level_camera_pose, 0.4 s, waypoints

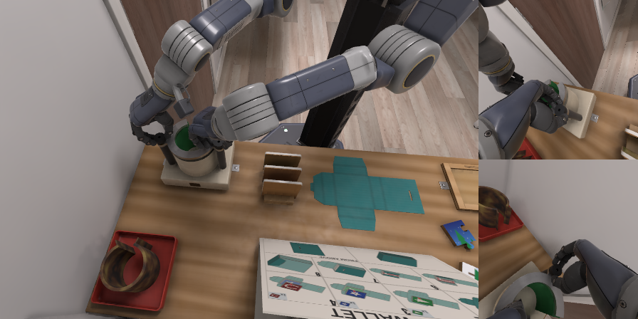R -203 473 339, 0 100 0, -97 0 -24, 20, tips 11 29 124, 24 63 124, 6 65 125, -10 41 57, -21 40 52. L -57 473 324, 0 100 0, 70 0 -72, 20, tips 19 -30 124, 21 -66 125, 4 -64 125, -13 -60 122, -28 -61 109. Base. Camera 640, -2 86 50, 100 2 0
R449618335500600500403500476020t500500500i500500500m500500500r500500500l500500500 L486618331500600500570500428020t500500500i500500500m500500500r500500500l500500500 B500500500

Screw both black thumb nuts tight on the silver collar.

R449618335500600500400500496005t510516495i499494498m500492497 L486618331500600500553500415004t492487496i500512496m501504499r500499500l500499500
